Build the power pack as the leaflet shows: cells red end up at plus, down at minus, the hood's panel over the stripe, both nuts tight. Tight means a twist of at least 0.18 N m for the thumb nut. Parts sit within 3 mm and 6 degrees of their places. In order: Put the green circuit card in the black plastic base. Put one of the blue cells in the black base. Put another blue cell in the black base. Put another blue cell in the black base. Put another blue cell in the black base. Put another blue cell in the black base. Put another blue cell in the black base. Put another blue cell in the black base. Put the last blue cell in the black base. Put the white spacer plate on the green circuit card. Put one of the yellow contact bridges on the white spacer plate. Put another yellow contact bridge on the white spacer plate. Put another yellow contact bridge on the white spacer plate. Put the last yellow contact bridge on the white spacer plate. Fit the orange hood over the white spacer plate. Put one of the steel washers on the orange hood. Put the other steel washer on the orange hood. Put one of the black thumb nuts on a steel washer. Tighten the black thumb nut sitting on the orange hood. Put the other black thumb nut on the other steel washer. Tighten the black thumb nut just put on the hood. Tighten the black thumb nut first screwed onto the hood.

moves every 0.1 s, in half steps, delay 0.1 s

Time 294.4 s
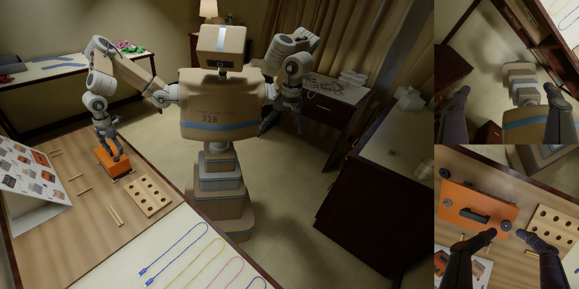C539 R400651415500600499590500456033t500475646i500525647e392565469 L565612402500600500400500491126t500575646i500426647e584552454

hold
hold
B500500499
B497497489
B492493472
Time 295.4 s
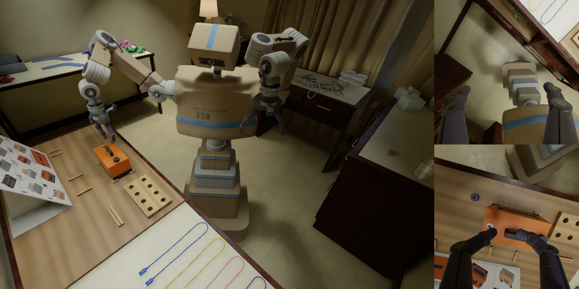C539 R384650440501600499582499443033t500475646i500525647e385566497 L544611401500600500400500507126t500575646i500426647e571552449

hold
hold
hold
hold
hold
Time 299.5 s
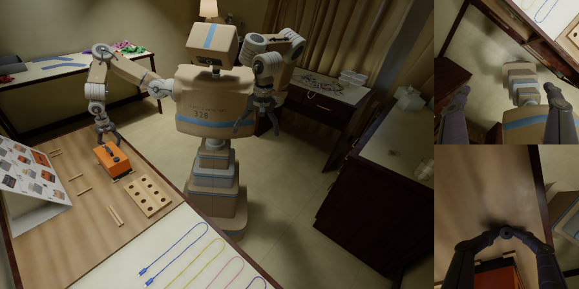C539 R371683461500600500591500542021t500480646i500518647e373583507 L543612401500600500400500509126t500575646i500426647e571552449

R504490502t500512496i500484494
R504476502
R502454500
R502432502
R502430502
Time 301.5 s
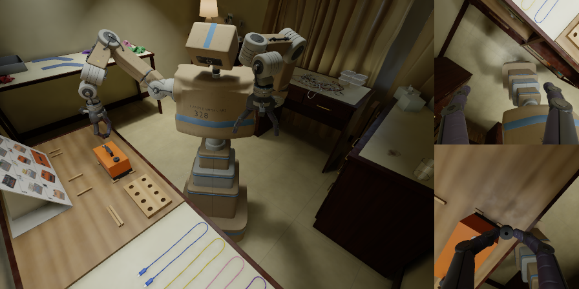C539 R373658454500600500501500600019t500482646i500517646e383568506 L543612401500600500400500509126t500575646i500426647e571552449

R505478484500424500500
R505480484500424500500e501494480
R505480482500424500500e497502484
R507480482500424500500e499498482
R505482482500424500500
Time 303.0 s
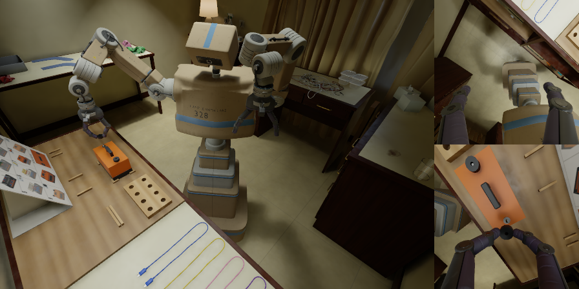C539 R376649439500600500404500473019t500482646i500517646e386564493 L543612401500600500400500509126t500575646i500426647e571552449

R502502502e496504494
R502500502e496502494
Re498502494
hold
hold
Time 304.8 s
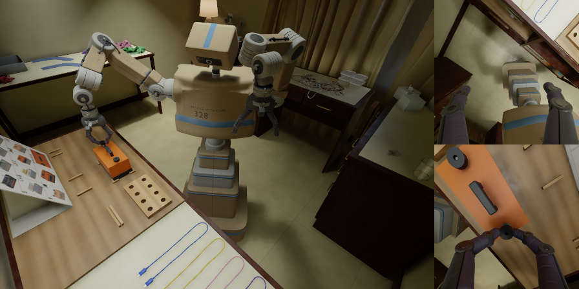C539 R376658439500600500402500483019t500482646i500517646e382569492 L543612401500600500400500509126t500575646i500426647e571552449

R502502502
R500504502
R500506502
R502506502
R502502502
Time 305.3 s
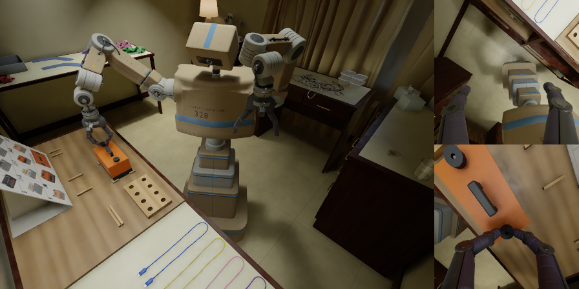C539 R376660439500600500402500483019t500483645i500518647e381569491 L543612401500600500400500509126t500575646i500426647e571552449

hold
hold
hold
R502498502500550500500t500512496i500481493
R502498504498600500500t500514494i500478491
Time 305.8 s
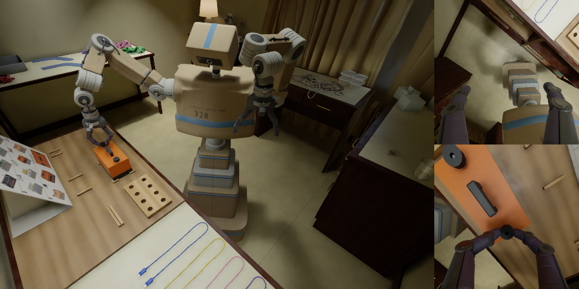C539 R376660439499600500400499496019t500483645i500518647e381570491 L543612401500600500400500509126t500575646i500426647e571552449

R502498504498620500500
R504498504500622500500t500515494
R504498502500620500500
R502498502500624500500
R502498502500620500500e498502494
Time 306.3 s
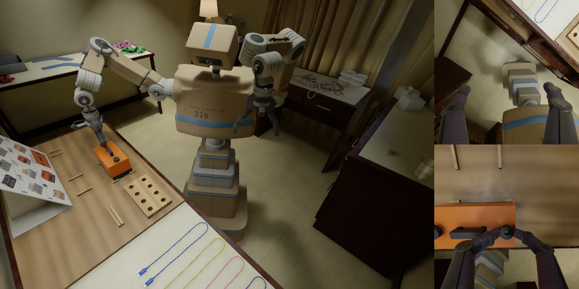C539 R376660439500600500462500592018t500482645i500517647e378574492 L543612401500600500400500509126t500575646i500426647e571552449

R504498504500620502500
R504498504500624502500
R502498502500622500500e500500494
R502498502500620500500e507492492
R504498502500622500500
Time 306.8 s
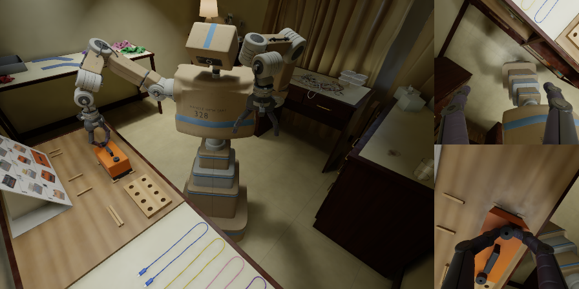C539 R376660439499600501558500582018t500482645i500517647e378573491 L543612401500600500400500509126t500575646i500426647e571552449

R504498502500622500500e498502494
R502498502500620500500e502496494
R504498502500620500500
R504498502500612502500
R504498502500574500500
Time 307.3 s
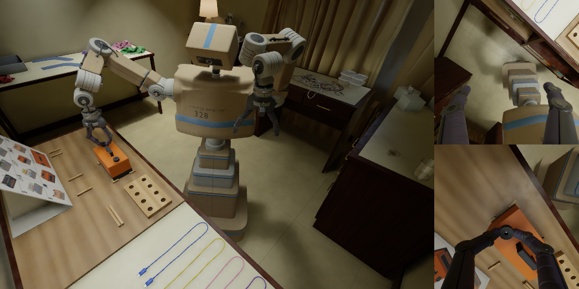C539 R376660439499600501599501485018t500482645i500517646e378574491 L543612401500600500400500509126t500575646i500426647e571552449

hold
R504498502500504500500
hold
hold
Rt500512496i500484494
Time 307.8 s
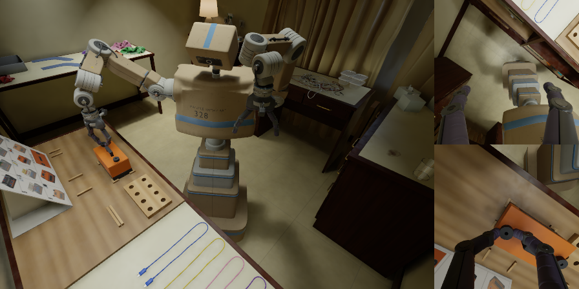C539 R376660439500600501597501474021t500480646i500518647e377574491 L543612401500600500400500509126t500575646i500426647e571552449

Rt500504499i500494499
Rt500499500i500501500
Rt500497500i500503500
Rt500496500i500505500
R502498502t500494500i500507500
hold
Rt500498500i500503500
R502496502500492500500
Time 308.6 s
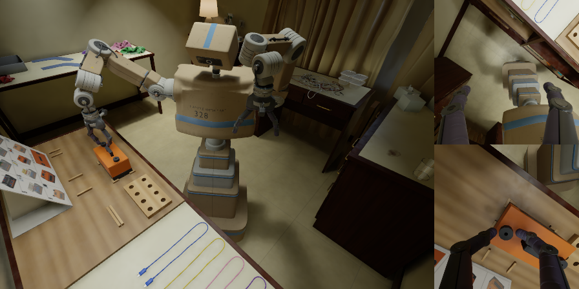C539 R376660439500600501597501475034t500474646i500525647e377575491 L543612401500600500400500509126t500575646i500426647e571552449

R502492502500450500500
R502490502500406500500
R502490502498384500500
R502492502498378500500
R502494504500380500500
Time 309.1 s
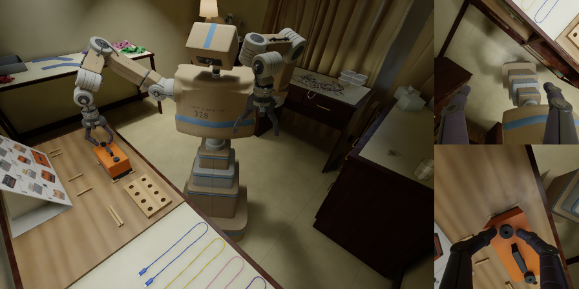C539 R376659439500600500586500551033t500475646i500525647e379572491 L543612401500600500400500509126t500575646i500426647e571552449

R502496504502380500500
R502496502500380500500
R502496502500380500500
R502496502500378500500
R502496502500378500500
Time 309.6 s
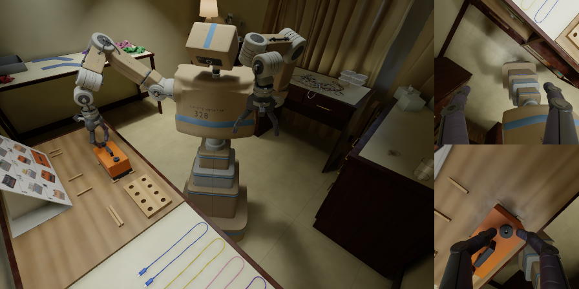C539 R376659439499600501481499598033t500475646i500525647e383568491 L543612401500600500400500509126t500575646i500426647e571552449

R502496502500378500500e502498496
R502496502500378498500
R502498502500380498500e496504496
R502500502500378500500
R502502502500378500500e502500494
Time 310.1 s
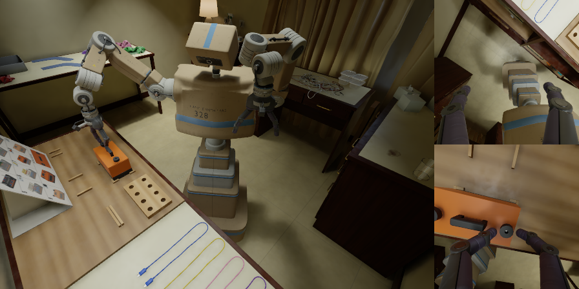C539 R376659439500600500403500525033t500475646i500525647e383567491 L543612401500600500400500509126t500575646i500426647e571552449

R502502502500386500500
R502500502500430500500
R502498502500472500500
hold
hold
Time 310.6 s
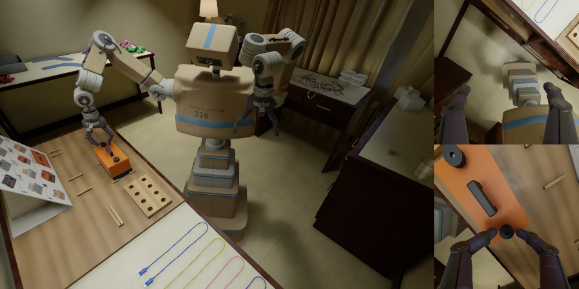C539 R376660439500600501402500482033t500475646i500525647e384566490 L543612401500600500400500509126t500575646i500426647e570552449

Rt500505500i500494500
hold
Rt500505500
Rt500505500i500494500
Rt500505500i500499500
Rt500505498i500491497
Rt500510496i500483493
R502496502t500514493i500476489
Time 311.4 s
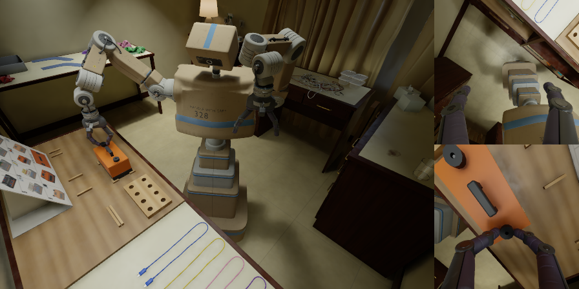C539 R376660439500600501402500483022t500481646i500519647e384566490 L543612401500600500400500509126t500575646i500426647e570552449

R502496502500508500500i500477490
R504496502500550500500t500515494i500477490
R504494502500594502500
R504494502500616502500
R502496502498622502500
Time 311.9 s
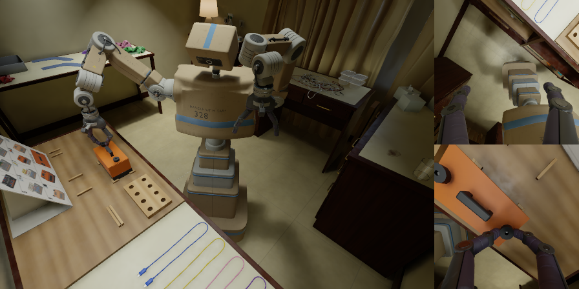C539 R376660439500600501404499528019t500482645i500517646e382568491 L543612401500600500400500509126t500575646i500426647e571552449

R502496502498622500500
R502494502500622500500
R502496502500622500500
R502496502500624502500
R502494502500620502500
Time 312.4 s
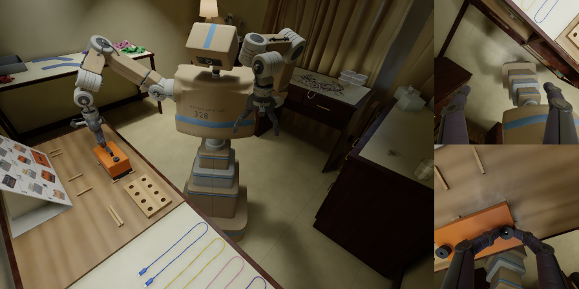C539 R376660439500600500483500599019t500482645i500517646e379572492 L543612401500600500400500509126t500575646i500426647e571552449

R502496502500624500500
R502496502500620500500e500498494
R502496502500622500500
R504496502500622500500
R502496502500622500500e500500496
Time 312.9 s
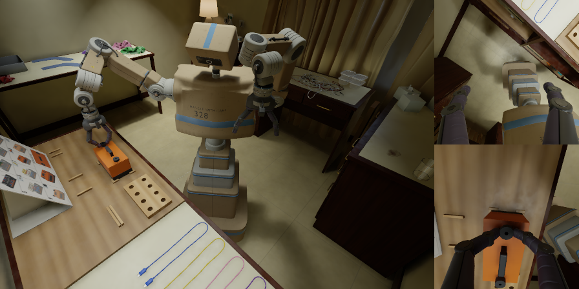C539 R376660439500600500587500549019t500481646i500517646e377574492 L543612401500600500400500509126t500575646i500426647e571552449

R502496502500622500500e506492494
R504494502500614502500
R504494504500572500500
R502496504500528500500
hold
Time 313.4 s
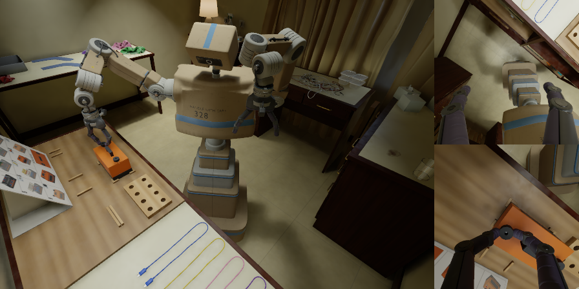C539 R376660439500600500597500475019t500481646i500517646e378574492 L543612401500600500400500509126t500575646i500426647e571552449

hold
R504496502500500500500t500511496i500483494
Rt500504499i500494498
Rt500499500i500501500
Rt500497500i500503500
R502496502t500495500i500505500
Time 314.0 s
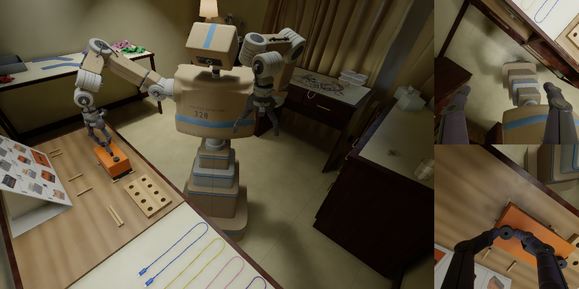C539 R376660439500600501597501474024t500478646i500519646e378574491 L543612401500600500400500509126t500575646i500426647e571552449

hold
R502496502t500498500i500504500
hold
R502496502500492500500i500502500
R502494502500450500500
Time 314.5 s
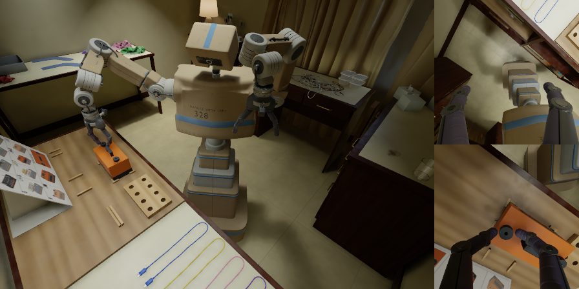C539 R376660439500600501597500476031t500476646i500524647e378574491 L543612401500600500400500509126t500575646i500426647e571552449

R502490502500406500500t500499500
R502490504500384500500
R502492502500380500500
R502494502500380500500
R502496502500380500500
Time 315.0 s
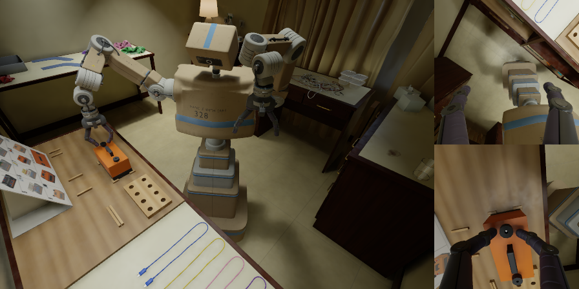C539 R376659439500600501573500568033t500475646i500524647e381570491 L543612401500600500400500509126t500575646i500426647e571552449

R502498502500378500500
R502498504500378500500
R502496504500378500500
R502496502500378500500e500498496
R502496502500378500500
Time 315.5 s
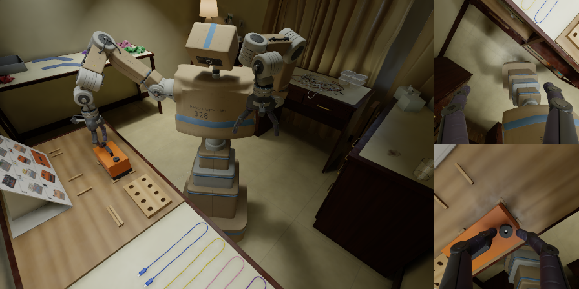C539 R376659439500600501469499595033t500475646i500524647e383567491 L543612401500600500400500509126t500575646i500426647e571552449

R502496502500380500500e498502496
R502498502500378500500e496506496
R502500502500380500500
R502502500500378498500
R502502502500386500500
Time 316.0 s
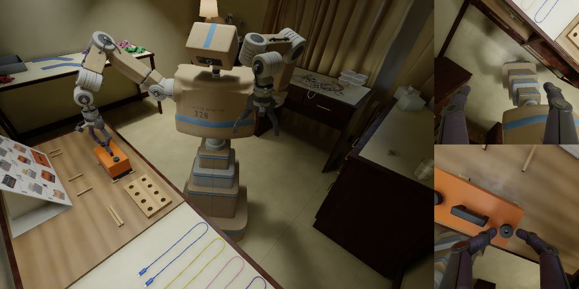C539 R376659439500600501401500514033t500475646i500524647e384567490 L543612401500600500400500509126t500575646i500426647e571552449

R502500502500430500500
R502498502500472500500
hold
hold
Rt500505500i500495500
hold
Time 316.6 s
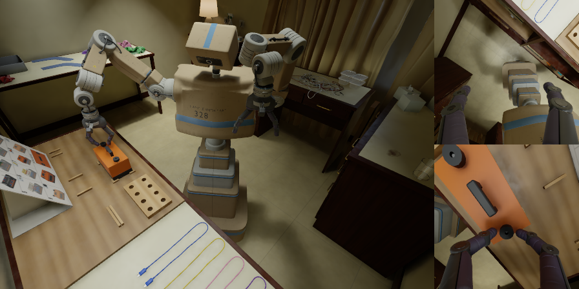C539 R376660439500600501402500482033t500475646i500524647e385566490 L543612401500600500400500509126t500575646i500426647e571552449

Rt500505500i500495500
Rt500505500i500495500
Rt500505500i500495500
Rt500501500i500499500
Rt500506498i500491497
Rt500511495i500482492
R502496502500508500500t500515493i500477489
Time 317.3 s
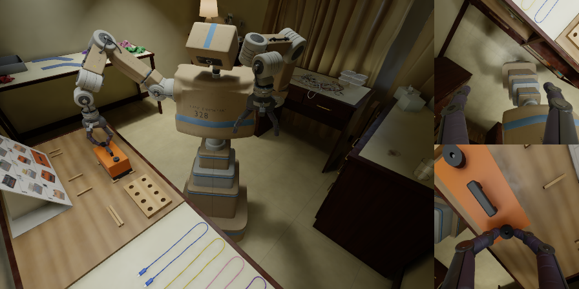C539 R376660439500600501402500483020t500482646i500518647e385566490 L543612401500600500400500509126t500575646i500426647e571552449

R504496502500550500500i500478491
R504496502500594500500t500515494i500478491
R504496502498618502500
R502496502500620502500
R502496502500620500500
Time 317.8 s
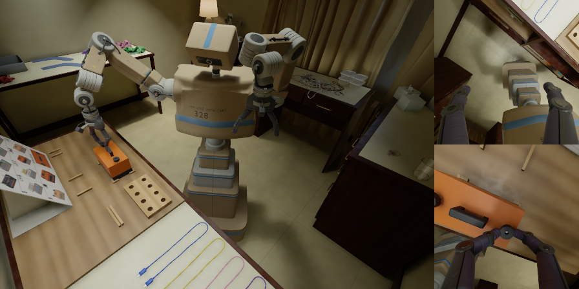C539 R376660439500600501425499567018t500482646i500517646e382569491 L543612401500600500400500509126t500575646i500426647e571552449

R504496502500620500500
R502496502500624502500
R502496502500624502500
R502496502500622502500
R502496502500618500500
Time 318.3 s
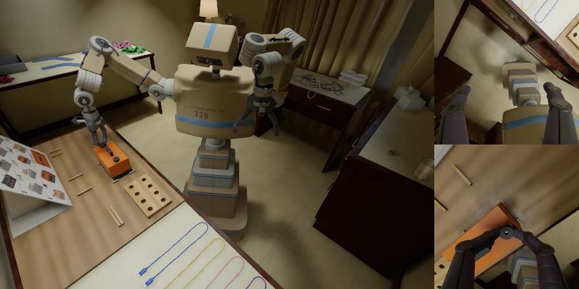C539 R376660439500600501517500598018t500482646i500517646e379572491 L543612401500600500400500509126t500575646i500426647e571552449

R502496502500620500500
R502496502500624500500e500500496
R502496502500622502500
R502496502500620502500
R502496502500622500500e502498496
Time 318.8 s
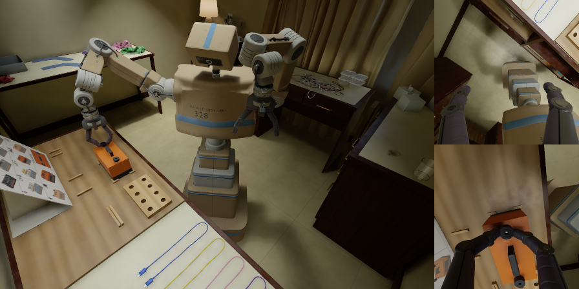C539 R376660439500600501598500517018t500482646i500517646e377574491 L543612401500600500400500509126t500575646i500426647e571552449

R502496502500612500500
R502496504500572500500e504494496
R502496504500528500500
hold
hold
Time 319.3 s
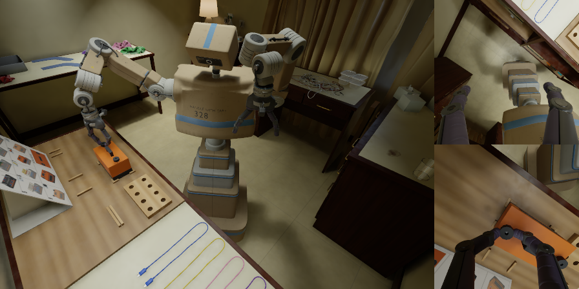C539 R376660439500600501596500474018t500482646i500517646e378573491 L543612401500600500400500509126t500575646i500426647e571552449

Rt500511496i500483494
Rt500504499i500494498
R504496502t500499500i500501500
Rt500497500i500503500
Rt500495500i500505500
Rt500494500i500506500
Rt500496500
Ri500502500
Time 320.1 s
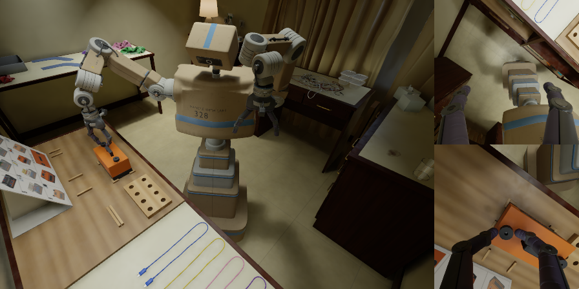C539 R376660439500600501597500474033t500475646i500524647e378573491 L543612401500600500400500509126t500575646i500426647e571552449

R502496502498492500500
R502492502498450500500
R502490502500404500500
R502490502500382500500
R502492502500380500500
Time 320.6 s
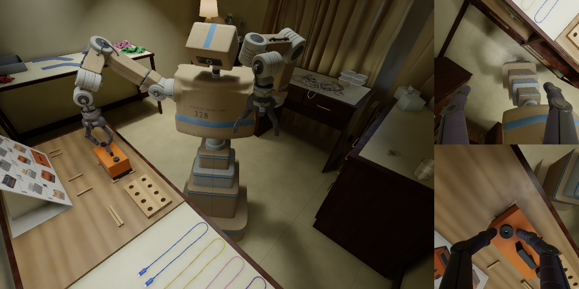C539 R376659439500600500595500531033t500475646i500524647e380571491 L543612401500600500400500509126t500575646i500426647e571552449

R502494504500378500500
R502496504500378502500
R502496502500380500500
R502496502500380500500
R502496502500378500500e500500498
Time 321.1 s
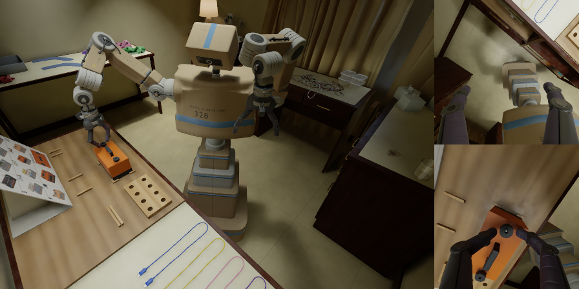C539 R376659439500600501503499600033t500475646i500524647e384567491 L543612401500600500400500509126t500575646i500426647e571552449

R502496502500376500500
R502498502500380500500e498500496
R504498502500378500500e496504498
R504498502500378500500
R502500502500378500500
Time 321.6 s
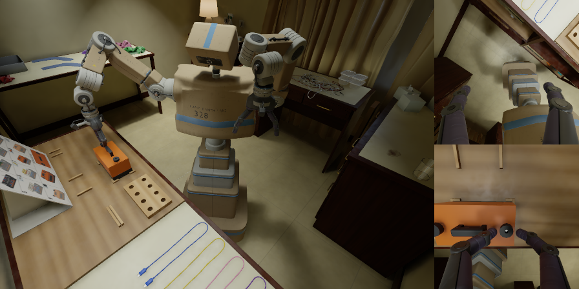C539 R376659439499600500412499547033t500475646i500524647e383567491 L543612401500600500400500509126t500575646i500426647e571552449

R502502502500378500500
R502504502500386498500
R502500502500428500500
R502498502
R502496502500496500500
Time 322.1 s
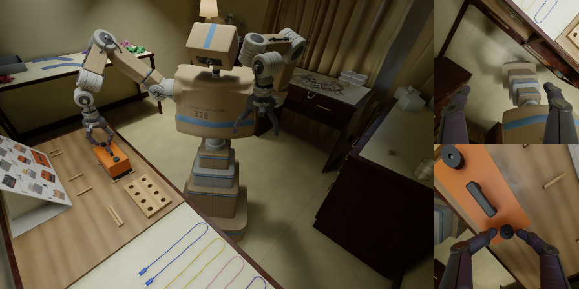C539 R376660439499600500402499483033t500475646i500524647e386565490 L543612401500600500400500509126t500575646i500426647e571552449

hold
hold
Rt500505500i500495500
hold
Rt500505500i500495500
Rt500505500i500495500
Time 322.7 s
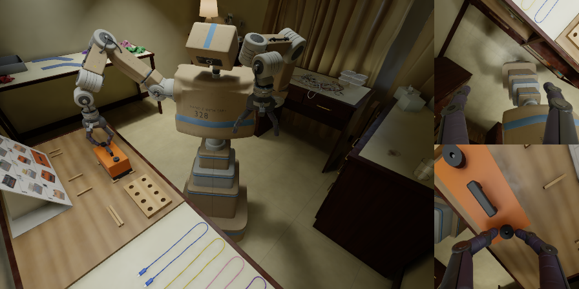C539 R376660439500600501402500483025t500479646i500521647e386565490 L543612401500600500400500509126t500575646i500426647e571552449

Rt500505500i500495500
Rt500505498i500492497
R502498502t500510496i500484494
Rt500515493i500477489
R502498502500508500500i500478491
R502496502500550500500t500515494i500478491
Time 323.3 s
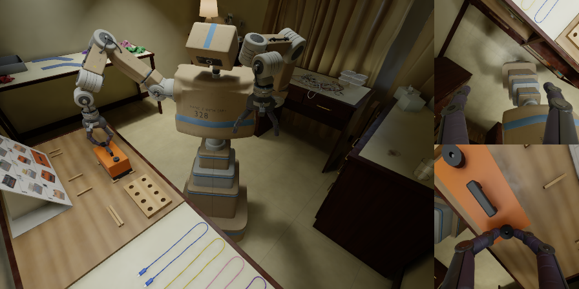C539 R376660439500600501401500489019t500482645i500518646e385565490 L543612401500600500400500509126t500575646i500426647e571552449

R502496502500594500500
R502496502500616502500
R502496502500620502500
R502496502498624502500
R502496502498624502500
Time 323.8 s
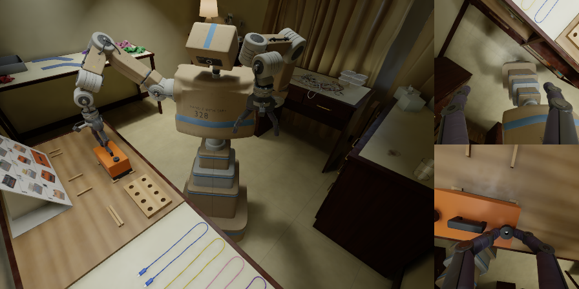C539 R376660439500600500433500575019t500482646i500517646e382569491 L543612401500600500400500509126t500575646i500426647e571552449

R502496502500622500500
R502496502500622500500
R502496502500624500500
R502496502500622502500
R502496502500620502500
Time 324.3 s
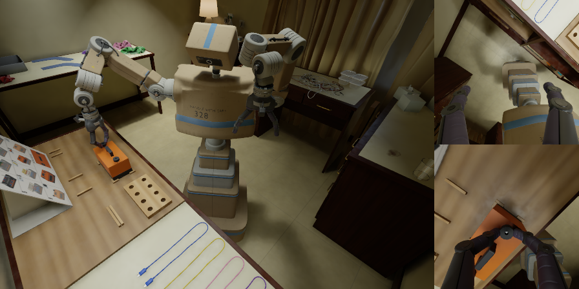C539 R376660439499600500549500587019t500482646i500517646e379573492 L543612401500600500400500509126t500575646i500426647e571552449

R502496502500620500500
R502496502500620500500e500498494
R502496504500622500500
R502496504500620500500
R502496504500612500500e504494494
